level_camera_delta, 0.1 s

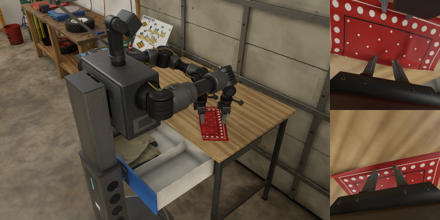R 315 1040 1412, -5 100 0, -5 0 -100, 43. L 195 1039 1418, 11 99 -1, -5 -1 -100, 43. Base. Camera 1226, -1 56 83, 100 3 0

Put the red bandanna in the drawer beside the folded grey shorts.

R500505500500500500500 L499506500 B500500500
